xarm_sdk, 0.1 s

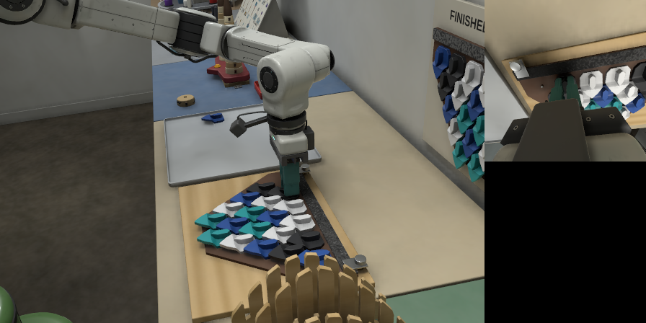R 812 -186 838, 0 0 -100, -1 -100 0, 11. Base. Camera 627 -957 1334, 11 87 -48, 98 -18 -10
arm.set_servo_cartesian([811.9, -185.9, 837.6, -179.9, 0.2, -0.5])
arm.set_gripper_position(96)
base.move(0.0, 0.0, 0.0)

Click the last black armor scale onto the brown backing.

arm.set_servo_cartesian([812.1, -185.5, 839.8, -179.7, 0.2, -0.6])
arm.set_gripper_position(0)
